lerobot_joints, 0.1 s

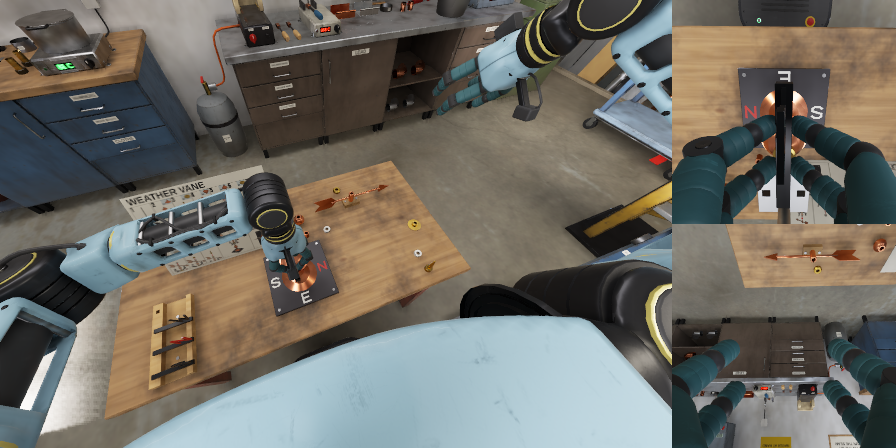R joints 104 96 -75 123 87 -81 -62, 454 -398 552, 62 0 -79, 0 100 0, 65, tips 19 -41 131, 19 41 131, -19 40 131, -19 -40 131. L joints 69 20 -84 112 71 -96 0, 353 1 293, 0 0 -100, -2 100 0, 5, tips 19 11 131, 19 -11 131, -19 -11 131, -19 11 131. Torso joints 797. Base. Camera 119 -25 783, 51 -18 -84, -34 -94 0
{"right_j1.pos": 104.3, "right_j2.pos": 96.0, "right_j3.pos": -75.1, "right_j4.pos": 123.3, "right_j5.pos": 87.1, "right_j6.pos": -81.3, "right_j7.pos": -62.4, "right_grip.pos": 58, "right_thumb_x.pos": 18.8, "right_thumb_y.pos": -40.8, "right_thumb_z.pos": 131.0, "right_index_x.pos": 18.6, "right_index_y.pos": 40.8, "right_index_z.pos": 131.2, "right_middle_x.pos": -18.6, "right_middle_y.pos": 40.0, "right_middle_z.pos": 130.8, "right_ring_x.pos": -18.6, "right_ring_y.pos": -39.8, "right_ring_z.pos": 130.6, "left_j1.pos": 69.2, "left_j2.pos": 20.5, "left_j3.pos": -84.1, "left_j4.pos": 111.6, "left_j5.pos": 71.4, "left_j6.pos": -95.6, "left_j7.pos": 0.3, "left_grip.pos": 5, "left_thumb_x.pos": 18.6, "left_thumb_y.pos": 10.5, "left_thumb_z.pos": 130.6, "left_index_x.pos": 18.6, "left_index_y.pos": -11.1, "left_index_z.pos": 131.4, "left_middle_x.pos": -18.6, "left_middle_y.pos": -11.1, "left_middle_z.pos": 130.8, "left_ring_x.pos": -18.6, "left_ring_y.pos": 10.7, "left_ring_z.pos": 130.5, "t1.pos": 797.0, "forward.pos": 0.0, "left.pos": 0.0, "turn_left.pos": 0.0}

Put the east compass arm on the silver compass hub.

{"right_j1.pos": 104.3, "right_j2.pos": 96.1, "right_j3.pos": -75.1, "right_j4.pos": 123.3, "right_j5.pos": 87.1, "right_j6.pos": -81.3, "right_j7.pos": -62.4, "right_grip.pos": 58, "right_thumb_x.pos": 18.8, "right_thumb_y.pos": -41.0, "right_thumb_z.pos": 130.9, "right_index_x.pos": 18.6, "right_index_y.pos": 40.8, "right_index_z.pos": 130.4, "right_middle_x.pos": -18.6, "right_middle_y.pos": 40.0, "right_middle_z.pos": 130.8, "right_ring_x.pos": -18.6, "right_ring_y.pos": -39.7, "right_ring_z.pos": 130.7, "left_j1.pos": 68.8, "left_j2.pos": 20.3, "left_j3.pos": -84.6, "left_j4.pos": 110.9, "left_j5.pos": 71.1, "left_j6.pos": -95.1, "left_j7.pos": -0.1, "left_grip.pos": 0, "left_thumb_x.pos": 18.6, "left_thumb_y.pos": -8.7, "left_thumb_z.pos": 121.4, "left_index_x.pos": 18.6, "left_index_y.pos": 20.4, "left_index_z.pos": 111.7, "left_middle_x.pos": -18.6, "left_middle_y.pos": 17.7, "left_middle_z.pos": 112.9, "left_ring_x.pos": -18.6, "left_ring_y.pos": -17.8, "left_ring_z.pos": 112.9, "t1.pos": 797.0, "forward.pos": 0.0, "left.pos": 0.0, "turn_left.pos": 0.0}
